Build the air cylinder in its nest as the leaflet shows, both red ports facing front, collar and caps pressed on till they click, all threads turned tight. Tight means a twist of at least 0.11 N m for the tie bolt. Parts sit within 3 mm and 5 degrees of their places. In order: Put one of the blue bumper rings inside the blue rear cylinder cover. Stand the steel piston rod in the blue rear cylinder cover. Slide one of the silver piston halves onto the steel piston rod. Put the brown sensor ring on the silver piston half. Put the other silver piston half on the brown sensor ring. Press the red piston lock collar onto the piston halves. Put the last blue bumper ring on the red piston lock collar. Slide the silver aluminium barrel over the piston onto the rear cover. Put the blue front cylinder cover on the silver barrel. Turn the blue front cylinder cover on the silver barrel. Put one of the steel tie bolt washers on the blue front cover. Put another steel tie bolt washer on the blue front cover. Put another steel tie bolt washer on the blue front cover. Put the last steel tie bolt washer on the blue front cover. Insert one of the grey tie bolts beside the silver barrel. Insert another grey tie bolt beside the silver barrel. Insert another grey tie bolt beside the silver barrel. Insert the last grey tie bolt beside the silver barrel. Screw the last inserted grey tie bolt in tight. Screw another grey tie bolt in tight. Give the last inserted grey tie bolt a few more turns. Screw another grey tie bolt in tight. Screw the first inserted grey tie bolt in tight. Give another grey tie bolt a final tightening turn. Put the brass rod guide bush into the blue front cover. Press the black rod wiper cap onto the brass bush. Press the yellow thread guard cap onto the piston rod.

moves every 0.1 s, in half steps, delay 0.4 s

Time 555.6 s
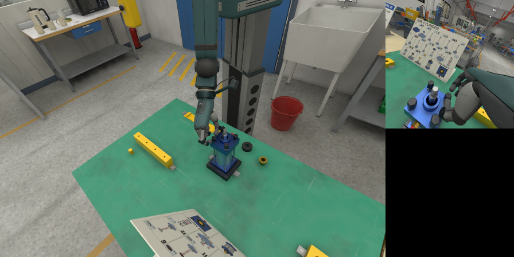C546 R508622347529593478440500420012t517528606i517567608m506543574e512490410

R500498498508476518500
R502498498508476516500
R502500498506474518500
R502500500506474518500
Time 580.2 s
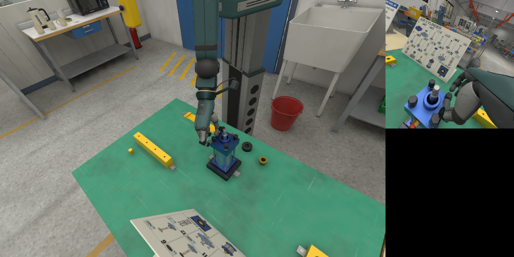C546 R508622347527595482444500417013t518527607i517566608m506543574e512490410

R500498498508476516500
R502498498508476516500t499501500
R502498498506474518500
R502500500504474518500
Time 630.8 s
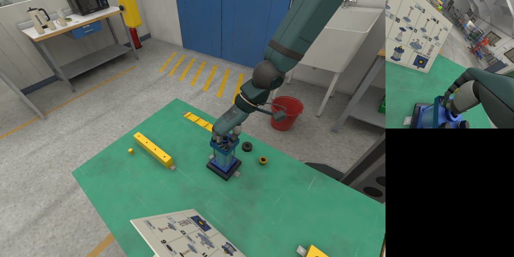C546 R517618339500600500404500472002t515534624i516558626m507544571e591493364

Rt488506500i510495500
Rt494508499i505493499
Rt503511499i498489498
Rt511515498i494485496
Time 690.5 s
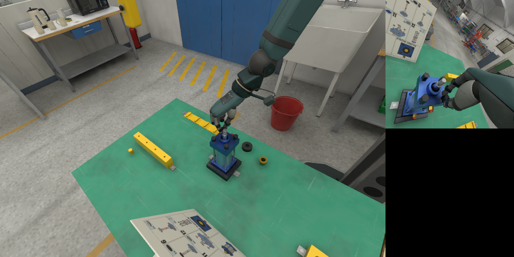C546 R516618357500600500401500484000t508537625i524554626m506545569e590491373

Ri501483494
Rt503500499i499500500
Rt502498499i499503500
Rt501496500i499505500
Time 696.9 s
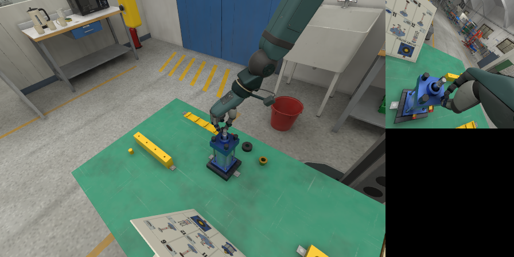C546 R516619357500600500401500484002t514535624i518558626m506545569e590491373

Rt489502500i510499500
Rt487505500i512495500
Rt491507499i508493499
Rt500509499i501491498
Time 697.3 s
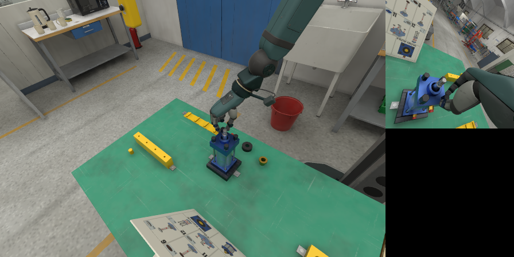C546 R516619357500600500401500484006t517532625i515561626m506545569e590491373

Rt508513498i494486496
Rt513515497i493484495
Rt514509499i495489497
Rt513509498
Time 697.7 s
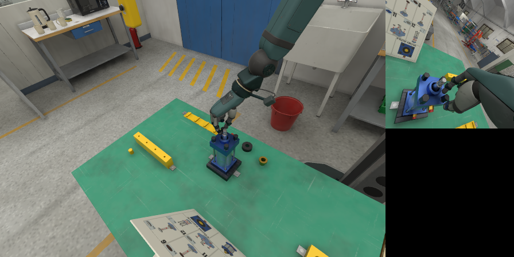C546 R516619357500600500401500484002t505534625i528558626m506545569e590491373

Rt513510497i495489495
Rt512512496i495488494
Rt512514494i495487493
Rt512516494
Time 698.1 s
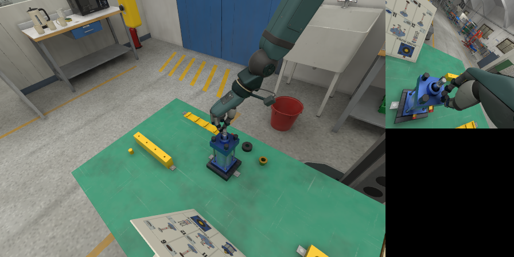C546 R516618357500600500401500484000t507539624i525553626m506545569e590491373

Ri498485493
Rt510518494
Rt509518493i500483494
Rt504499499i498501500
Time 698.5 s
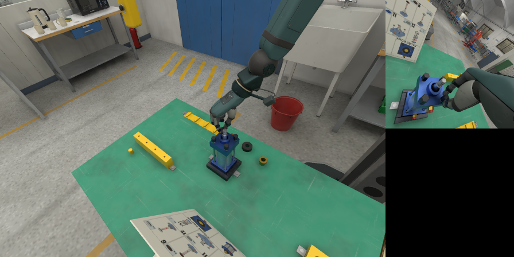C546 R516618357500600500401500484000t510536625i521556626m506545569e590491373

Rt503496499i498504500
Rt501495500i500504500
Rt497497500i503503500
Rt491500500i508500500
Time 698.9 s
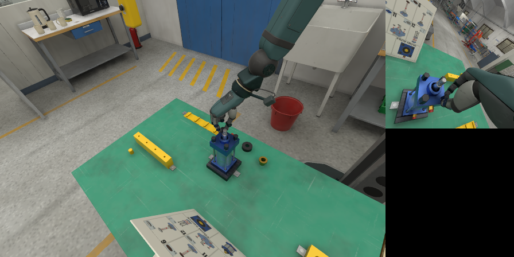C546 R516619357500600500401500484002t515535625i517558626m506545569e590491373

Rt487504500i511497500
Rt488506500i510494500
Rt496508500i504493499
Rt505512498i497488497
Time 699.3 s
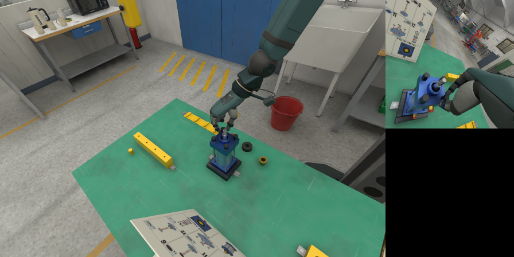C546 R516619357500600500401500484008t517530624i516562626m506545569e590491373

Rt512515497i493484495
Rt514509498i494489496
R500500500t513509498
Rt513510497
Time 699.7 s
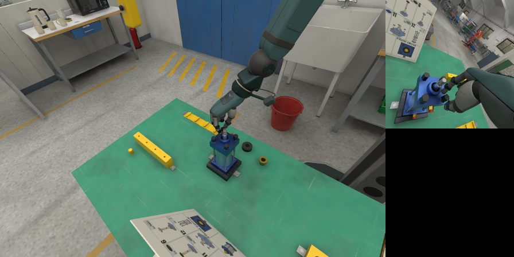C546 R516619357500600500401500484000t504535625i528557626m506545569e590491373

Rt513512496
Rt512514495i496487494
Ri496486494
Rt512516494i497485493
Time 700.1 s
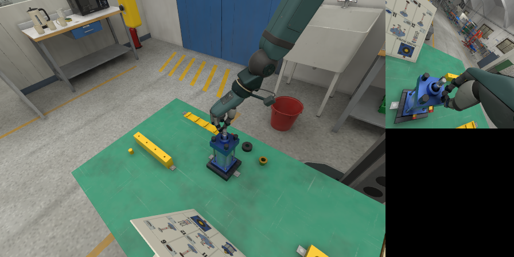C546 R516618357500600500401500484000t508537625i524554626m506545569e590491373

hold
Rt510518493
Rt505500500i497501500
Rt504497500i497503500
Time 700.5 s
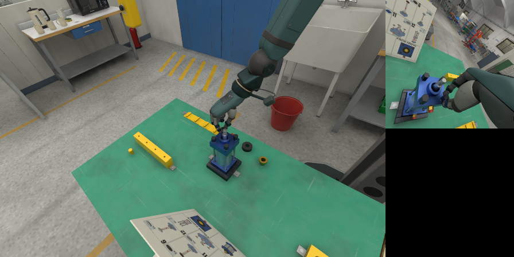C546 R516619357500600500401500484000t510536625i521556626m506545569e590491373

Rt503496500i497505500
Rt499497499i500503499
Rt493499500i505502500
Rt488502500i510498500
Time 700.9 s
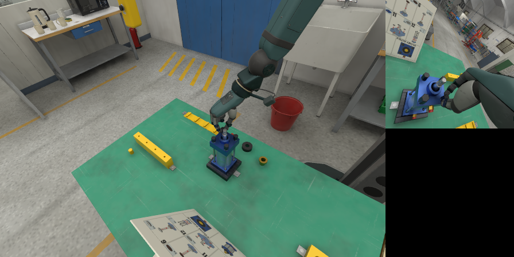C546 R516619357500600500401500484002t515534625i518558626m506545569e590491373

Rt488506500i512495500
Rt493507500i507493500
Rt502510499i500490498
Rt510514498i494486496
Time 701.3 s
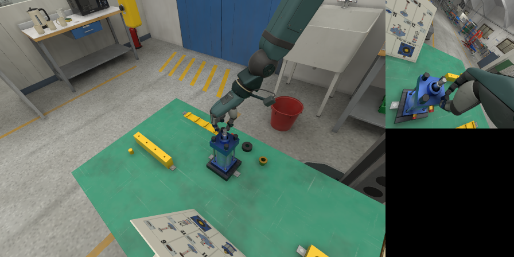C546 R516619357500600500401500484007t516531624i516562626m506545569e590491373

Rt513515497i493484495
R500500500t514509498i495489496
Ri495489496
Rt513511497i495489495
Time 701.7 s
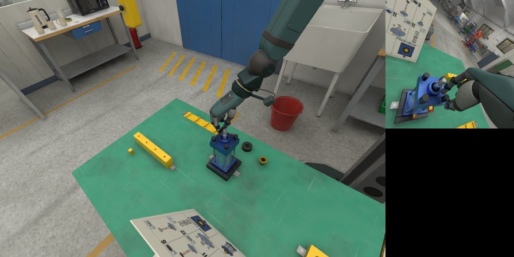C546 R516619357500600500401500484000t505537625i528555626m506545569e590491373

Rt512513495i495488494
Rt512515494
R502502500t511516493i497485493
Rt510517493
